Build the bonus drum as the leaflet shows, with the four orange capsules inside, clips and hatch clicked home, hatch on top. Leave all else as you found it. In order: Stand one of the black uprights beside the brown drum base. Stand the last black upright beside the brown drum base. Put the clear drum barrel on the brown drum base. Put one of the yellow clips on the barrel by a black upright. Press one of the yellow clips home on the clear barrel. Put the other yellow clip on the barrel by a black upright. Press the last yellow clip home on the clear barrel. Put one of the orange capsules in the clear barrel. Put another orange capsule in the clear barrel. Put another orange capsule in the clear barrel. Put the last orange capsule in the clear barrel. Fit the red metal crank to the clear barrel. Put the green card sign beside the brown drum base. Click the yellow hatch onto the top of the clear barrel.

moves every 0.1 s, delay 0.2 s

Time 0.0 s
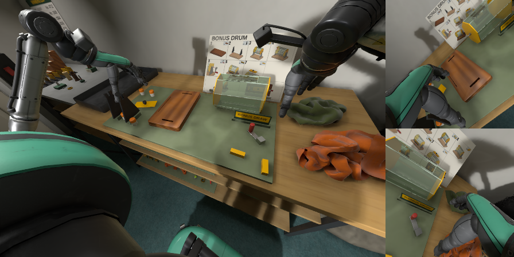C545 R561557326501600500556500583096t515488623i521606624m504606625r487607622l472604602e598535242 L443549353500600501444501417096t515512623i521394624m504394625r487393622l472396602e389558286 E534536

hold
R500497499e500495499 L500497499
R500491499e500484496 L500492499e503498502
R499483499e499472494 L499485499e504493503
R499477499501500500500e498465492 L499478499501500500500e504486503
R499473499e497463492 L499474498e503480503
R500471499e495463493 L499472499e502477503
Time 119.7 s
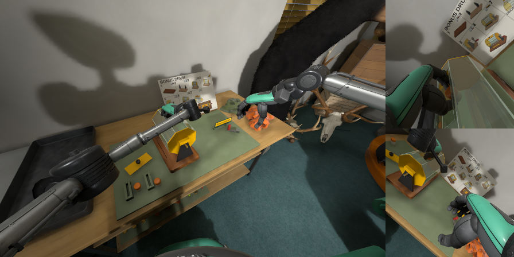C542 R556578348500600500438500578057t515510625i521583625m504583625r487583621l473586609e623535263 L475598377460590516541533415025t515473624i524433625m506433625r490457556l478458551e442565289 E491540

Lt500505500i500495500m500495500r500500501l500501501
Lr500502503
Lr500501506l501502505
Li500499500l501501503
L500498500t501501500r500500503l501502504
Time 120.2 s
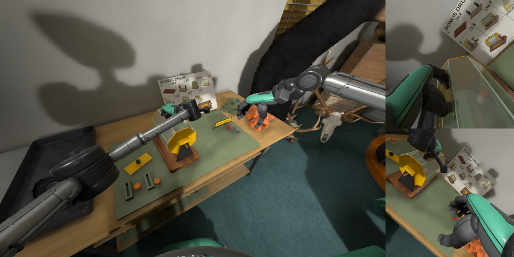C542 R556578348500600500438500578057t515510625i521583625m504583625r487583621l473586609e623535263 L475598377460590516541533415035t514478624i524428625m507428625r490459557l478459552e442565289 E491540

L503491502r500500502l501501503
L506482503r500500502e503487506
L506474504r500500502l500500502e502481508
L502470502r500500502e500485506
L488473496500500498500r500500502l500500501
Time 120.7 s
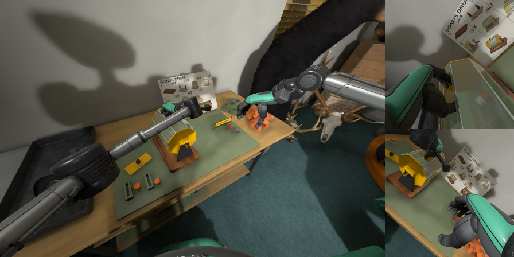C542 R556578348500600500438500578057t515510625i521583625m504583625r487583621l473586609e623535263 L476595378460590516541533415037t515479624i524427625m507427625r490460563l479461557e443563290 E491540

L471481490501501496500l500500501
L457498486501501495500
L452514485501501495500
L452524484501501495500
L454526484502501495500
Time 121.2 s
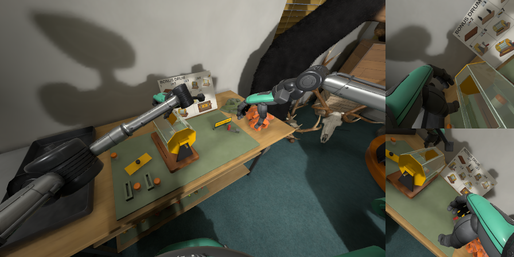C542 R556578348500600500437500578057t515510625i521583625m504583625r487583621l473586609e622535263 L469584376463591517542533415037t515479624i524427625m507427625r490460566l479461559e430562289 E491540

L455527484502501495500e456512470
L454527484501501495500
L453527484501501495500
L454527484501501495500
L454528483502501495500
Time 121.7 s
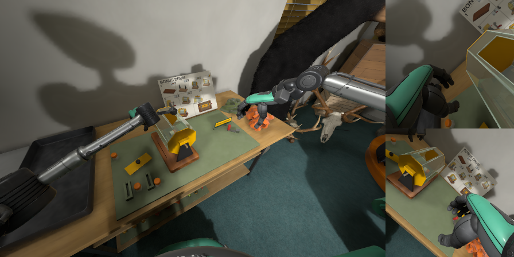C542 R556578348500600500437500578057t515510625i521583625m504583625r487583621l473586609e622535263 L445597368472594520543531415037t515479624i524427625m507427625r490460566l478461559e407570274 E491540

L454527484502501496500e470497465
L454527484502501495500e472493466
L455526484501501495500
L456526484501501495500
L459524485501501496500
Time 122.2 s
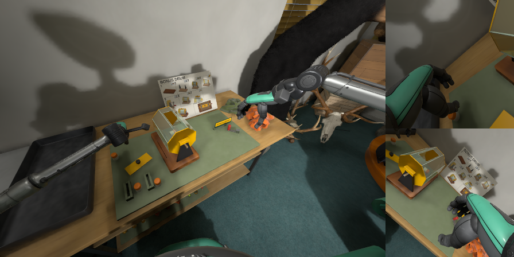C542 R556578348500600500438500578057t515510625i521583625m504583625r487583621l473586609e623535263 L419613360482596523543529415037t515479624i524427625m507427625r490460566l478461559e390570256 E491540

L468519489501500497500
L478512492501500498500
L489506496
hold
hold
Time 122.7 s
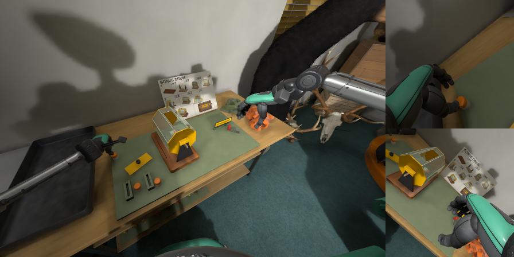C542 R556578348500600500438500578057t515510625i521583625m504583625r487583621l473586609e623535263 L401624354489596524544527414037t515479624i524427625m507427625r490460566l478461559e383568244 E491540

L500500500500500500500
hold
L500501500t500503500i500497500m500497500
L501506500
L503512501t500503500i500497500
L503519501
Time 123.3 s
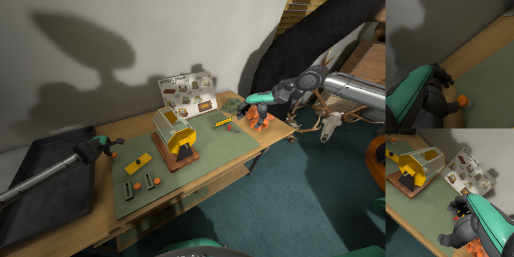C542 R556578348500600500437500578057t515510625i521583625m504583625r487583621l473586609e623535263 L400625354489596525544527414040t515480624i524426625m507426625r490460566l478461559e382567244 E491540

L502522501
L501520500e504505503
L501515499
L500507500
hold
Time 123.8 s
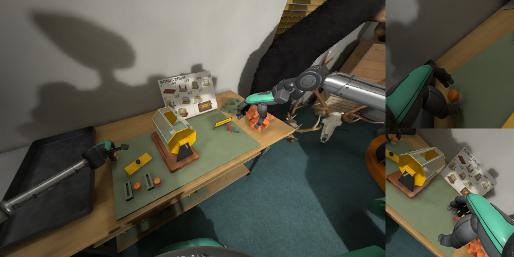C542 R556578348500600500437500578057t515510625i521583625m504583625r487583621l473586609e623535263 L401635355489596525544527414044t515482624i524424625m507424625r490460566l478461559e385571245 E491540

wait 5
L499499500
hold
hold
hold
Lt500494500i500505500m500505500
Lt500488500i500511500m500511500
Lt500488500i500512500m500511500
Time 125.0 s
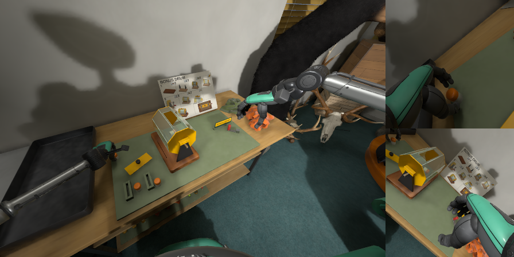C542 R556578348500600500438500578057t515510625i521583625m504583625r487583621l473586609e623535263 L401636355489596525544527414043t515482624i524424625m507424625r490460566l478461559e385571245 E491540

Lt500498500i500501500m500501500
Lt500494498i499502499m500502499r500500498l501499499
Lt501489497i499503499m499504498r500500497l501499497
Lt501487497i499506499m499507498
Lt501490498i500506499r500500497l501500497
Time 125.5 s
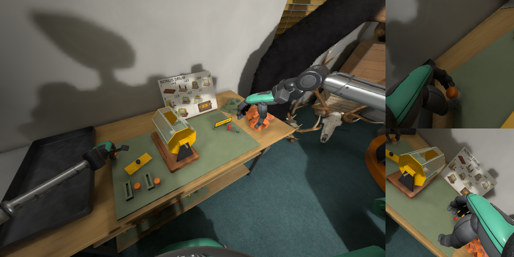C542 R556578348500600500438500578057t515510625i521583625m504583625r487583621l473586609e623535263 L401636355489596525544527414026t515473624i524432625m507432625r490460565l479461559e385571245 E491540

Lr500500497
Lt500489497i500506498m500506498l500500498
Lr500500497l500500498
L500494500i499505499l500500498
L501484500
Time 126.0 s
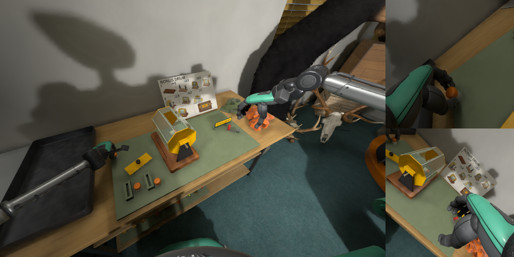C542 R556578348500600500438500578057t515510625i521583625m504583625r487583621l473586609e623535263 L401636355489596525544527414022t515471624i524435625m506434625r490460561l479461555e385571245 E491540

L506472503r500499498l500499498
L516462506500500501500
L528459510499499503500
L539462514498499504500r499499499l500499499
L546467516498499505500
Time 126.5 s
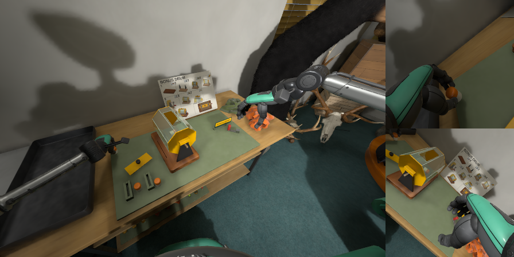C542 R556578348500600500438500578057t515510625i521583625m504583625r487583621l473586609e623535263 L404625356488596525544527415022t515471624i524435625m506434625r490459558l479460552e384569246 E491540

L547469516498499505500e522503535
L547469516498499505500r500499499
L546468516498499505500
L547469515498499505500
L546469516498499505500
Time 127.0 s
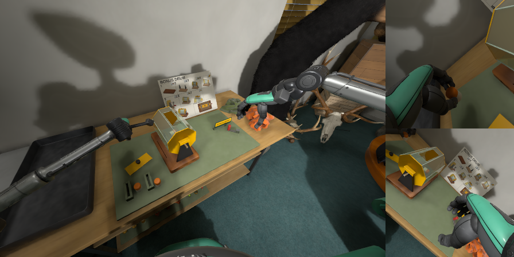C542 R556578348500600500438500578057t515510625i521583625m504583625r487583621l473586609e623535263 L428606363479595522544529415022t515471624i524435625m506434625r490458556l478459551e394571261 E491540

L546469516498499505500e536490536
L546469516499499505500e538486535
L547469516499499505500e541484532
L547469515499499505500e545482529
L548474515498499505500e548480525
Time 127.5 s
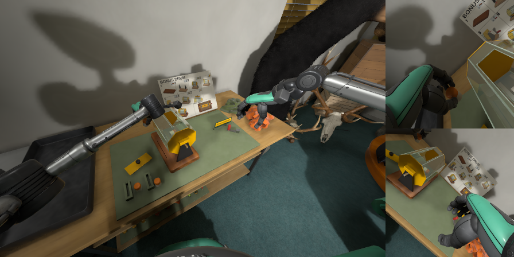C542 R556578348500600500438500578057t515510625i521583625m504583625r487583621l473586609e623535263 L452589370470593519543531415022t515471624i524435625m506434625r490458556l478459551e413567280 E491540

L548483515498499505500
L543491514499500505500
L533496510500500504500
L520498506500500502500e522487506
L509499503e509488505
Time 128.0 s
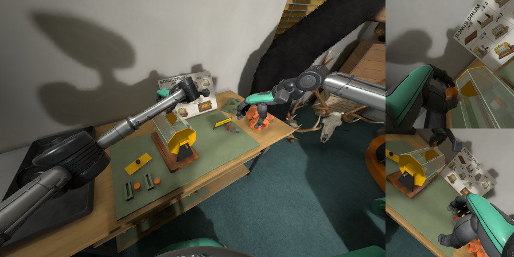C542 R556578348500600500438500578057t515510625i521583625m504583625r487583621l473586609e622535263 L475579377461591516541533415022t515471624i524435625m506434625r490458556l478459551e438558292 E491540

Le501492503
L500500500
hold
hold
L500500500
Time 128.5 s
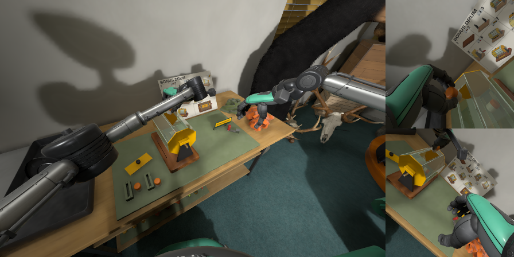C542 R556578348500600500437500578057t515510625i521583625m504583625r487583621l473586609e623535263 L479579379460590516541533415022t515471624i524435625m506434625r490458556l478459551e444553293 E491540

L500504500
L499510500e498499501
L498519499e496497502
L496526499e496500501
L496529498e497505499
L495529497
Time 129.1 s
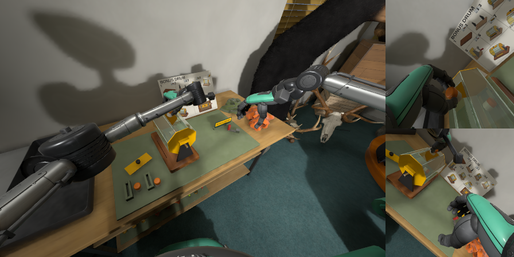C542 R556578348500600500438500578057t515510625i521583625m504583625r487583621l473586609e622535263 L478585379459590516541533415022t515471624i524435625m506434625r490458556l478459551e443553293 E491540

L494524496500500500500i499506498m501506499l500499500
L494519496
L496511497
L498505499
hold
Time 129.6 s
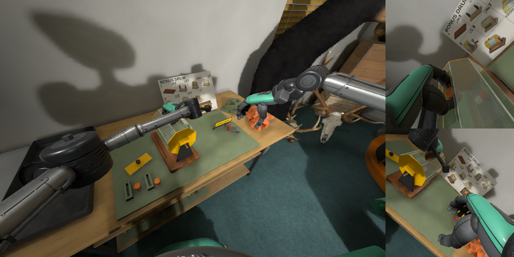C542 R556578348500600500438500578057t515510625i521583625m504583625r487583621l473586609e623535263 L476598377459590515541533415022t515471624i524435625m507434625r490458556l478458551e441557292 E491540

hold
hold
Lt501494499i499503500m500503499
Lt500499500i500501500m500501500
Lt500501500i500499500m500499500
Lt500501500i500498500m500498500
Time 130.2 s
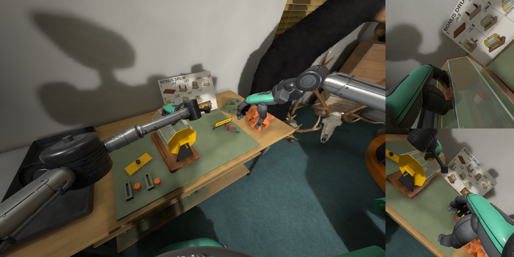C542 R556578348500600500437500578057t515510625i521583625m504583625r487583621l473586609e623535263 L475598377460590515541533415023t515472624i523435625m507434625r490457556l478458551e440558292 E491540

Lt500502500i500497500m500497500
Lt500502500i500497500m500497500
Lt500506500i500495500m500495500r500500503l501502502
Lr500501504l500501503
Li500497500r500503504l501502505
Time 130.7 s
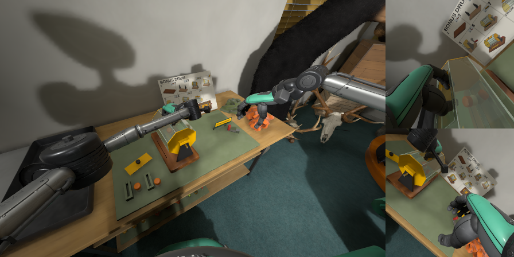C542 R556578348500600500437500578057t515510625i521583625m504583625r487583621l473586609e622535263 L475598377460590515541533415029t515475624i524431625m507430626r490457556l478458551e440558292 E491540

Li500498500m499499500r500502505l500501503
Lr500501505
Lr500500504l500500502
L501495500
L504488502r500500502
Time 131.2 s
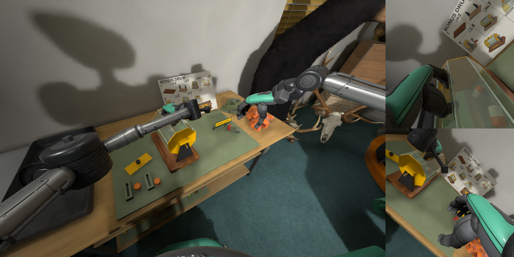C542 R556578348500600500437500578057t515510625i521583625m504583625r487583621l473586609e622535263 L475598377460590515541533415038t515479624i524427625m506427626r490460563l478460556e440558292 E491540

L506479503l500500502
L506472503
L503470495500502499500l501500501
L497473479501506497500l501500501e468495499
L491483464501509495500e448503491
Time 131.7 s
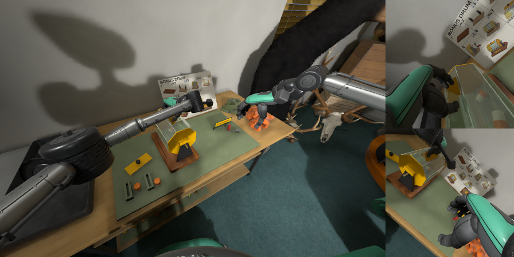C542 R556578348500600500438500578057t515510625i521583625m504583625r487583621l473586609e622535263 L478589378460590516541533415038t515479624i524427625m506427626r490460566l478460559e442555293 E491540

L487496453501512493500l500501501e441511482
L486509448501513492500e442517474
L487518448501514493500e446517469
L489524450500513493500e451516466
L489528453499513493500
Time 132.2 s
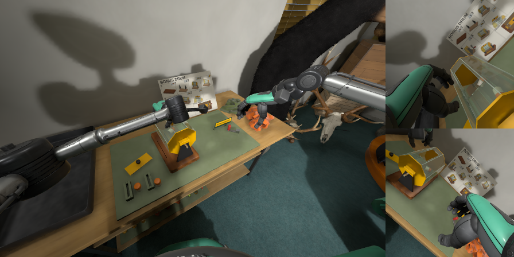C542 R556578348500600500437500578057t515510625i521583625m504583625r487583621l473586609e623535263 L473586357473593525527532409038t515479624i524427625m506427626r490460566l478461560e418557287 E491540

L489532456499512493500
L489536458499511494500
L490539460499510495500
L491542463499510495500e474503463
L492543467499509495500e478501466
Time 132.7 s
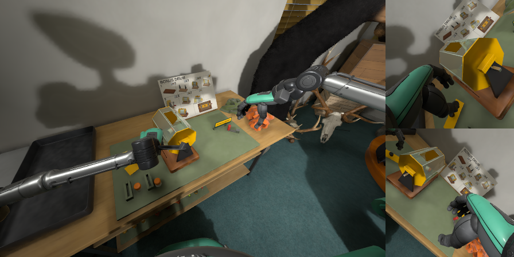C542 R556578348500600500437500578057t515510625i521583625m504583625r487583621l473586609e623535263 L468600337488595528511529405038t515479624i524427625m506427626r490460566l478461560e395565268 E491540

L492541469499508496500
L493534474499507497500
L495525480499506497500
L497515488
L499506495500501499500
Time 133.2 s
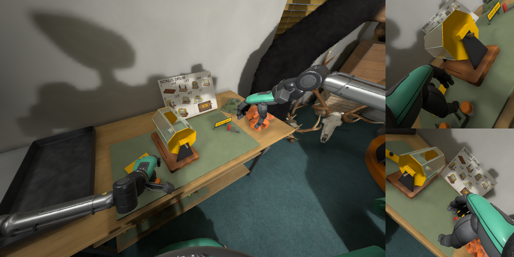C542 R556578348500600500438500578057t515510625i521583625m504583625r487583621l473586609e623535263 L464622319501596527497527404038t515479624i524427625m506427626r490460566l478461560e385566251 E491540

L500502499
hold
hold
L500505501t500503500i500497500m500497500
L501512502
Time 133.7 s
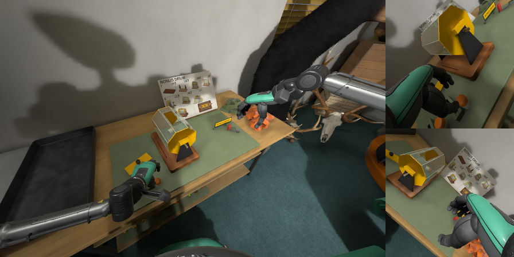C542 R556578348500600500438500578057t515510625i521583625m504583625r487583621l473586609e622535263 L463625317503596527496527404038t515479624i524427625m506427626r490460566l478461560e383566247 E491540

L502520501
L501523500
L501520500e505506502
L500515500e503503503
L500508500
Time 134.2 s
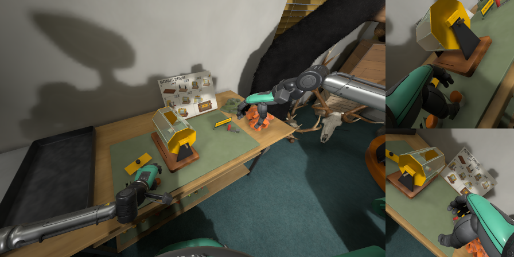C542 R556578348500600500437500578057t515510625i521583625m504583625r487583621l473586609e623535263 L464632318503596527496527404043t515482624i524424625m506424626r490460566l478461560e385569248 E491540

hold
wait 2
Lt500496500i500503500m500503500
Lt500491500i500508500m500509500
Lt500488500i500512500m500513500
Lt500499500i500501500m500501500
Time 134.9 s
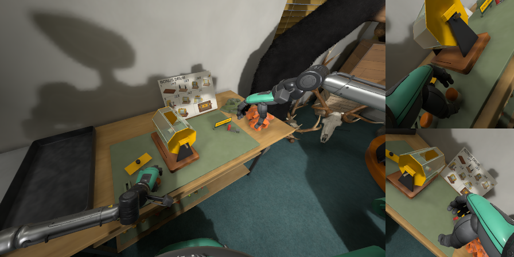C542 R556578348500600500437500578057t515510625i521583625m504583625r487583621l473586609e623535263 L464636318503596527496527404042t515482624i524424625m506424626r490460566l478461560e386570249 E491540

Lt501494499i500503500m500503499r500500499l501500499
Lt501490498i499503499m500504498r500500497l501500497
Lt501486497i499507499m500508498
Lm500507498r500500497l501500497
Li500506499m500507498r500500497l501500497
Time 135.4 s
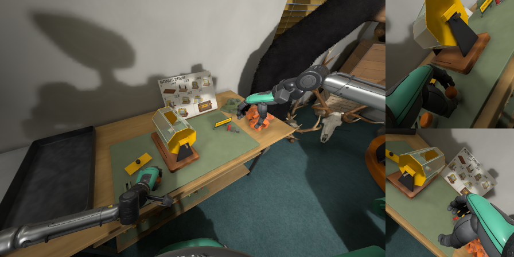C542 R556578348500600500437500578057t515510625i521583625m504583625r487583621l473586609e623535263 L464636318503596527496527404025t515472624i524433625m506432625r490460565l479461559e386570248 E491540

Lt501488497r500500497
Lr500500497l500500498
L500498500t500492498i499503499m500505498r500500497l500500498
L500489500l500499498
L500477502r500499498l500499498
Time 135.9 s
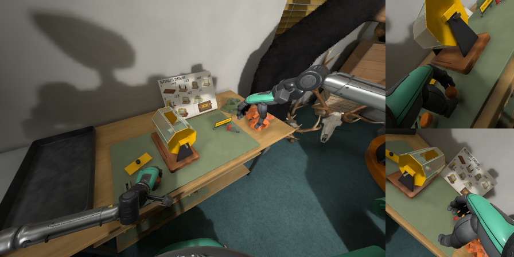C542 R556578348500600500438500578057t515510625i521583625m504583625r487583621l473586609e623535263 L464636318503596527496527404023t515471624i524434625m506433625r490461560l479461554e386570248 E491540

L502463508500498501500r500499498
L504454514500496502500
L507450522500494503500t501490498r500499499l500499499e507491525
L507451528500493504500
L509451532501492504500
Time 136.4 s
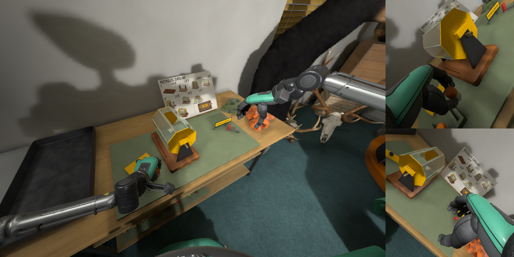C542 R556578348500600500438500578057t515510625i521583625m504583625r487583621l473586609e623535263 L465620321500596527499527404023t515472624i524434625m506433625r490460557l479460552e385567251 E491540

L509453532501491505500r499499499l500499499
L509455536500490506500e528492540
L510459539500489506500e533489542
L512463543500488506500t500491497r500498500e538487541
L512468546500487507500t500490497e543486539
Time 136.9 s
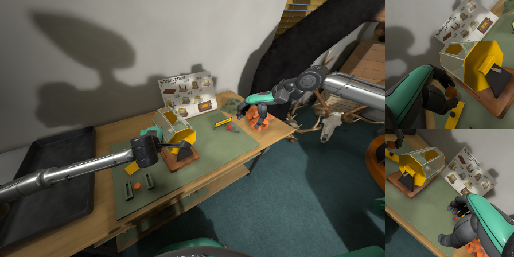C542 R556578348500600500438500578057t515510625i521583625m504583625r487583621l473586609e623535263 L469596338487595527512529405023t515472624i524434625m506433625r490458556l478458551e395564269 E491540

L512472549500487507500t500489497i500504499m500506498e548483536
L512478550500487508500t501488497i500505499m500507498e551482532
L512486552500486508500e556482528
L512494550499486507500e560483522
L509498540499489506500
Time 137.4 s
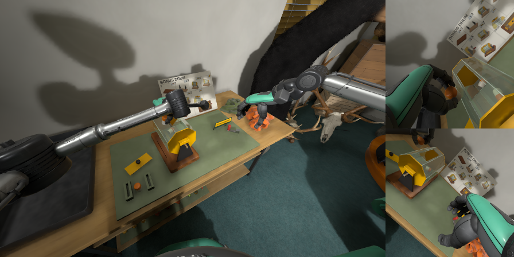C542 R556578348500600500438500578057t515510625i521583625m504583625r487583621l473586609e623535263 L475581363469593521530531410023t515471624i524434625m506433625r490457556l478458550e419555288 E491540

L506499527500493504500
L502501515501497503500
L500501507
hold
L499500501501500500500
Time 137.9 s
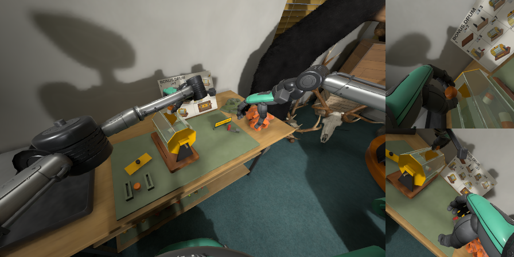C542 R556578348500600500438500578057t515510625i521583625m504583625r487583621l473586609e622535263 L479579378459590514541532414023t515471624i524434625m507433625r490457556l478458550e442549294 E491540

hold
hold
L499507499
L498515499
L497525499
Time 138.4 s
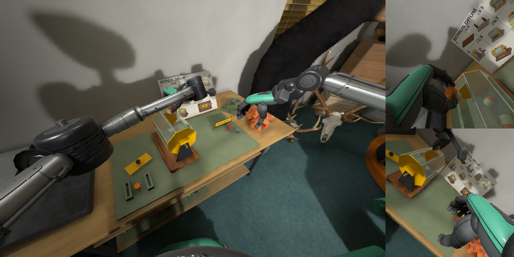C542 R556578348500600500437500578057t515510625i521583625m504583625r487583621l473586609e622535263 L479580379459590515541533415023t515471624i524434625m507433625r490457556l478458550e443549294 E491540

L496530499
L494531498
L493528496
L494521496
L495515497
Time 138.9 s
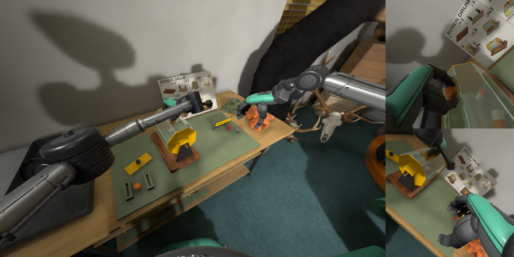C542 R556578348500600500438500578057t515510625i521583625m504583625r487583621l473586609e622535263 L477593378459590515541533415023t515471624i524434625m507433625r490457556l478458550e442555293 E491540

L497508498
hold
hold
Lt501490497i499503499m500505498
Lt500497500i500501500m500502500
Lt500501500i500499500m500499500
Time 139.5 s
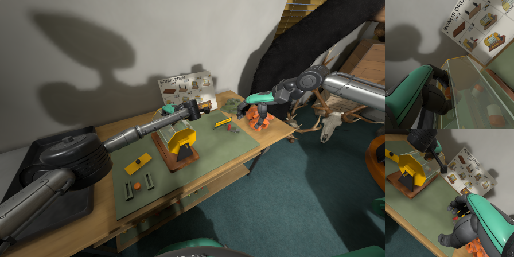C542 R556578348500600500438500578057t515510625i521583625m504583625r487583621l473586609e623535263 L475599377459590515541533415023t515471624i524434625m507433625r490457556l478458550e440558292 E491540

Lt500501500i500499500m500499500
Lt500502500i500498500m500498500
Lt500502500i500497500m500498500
Lt500506500i500494500m500495500r500501501l500501501
Lr500500503l501503503
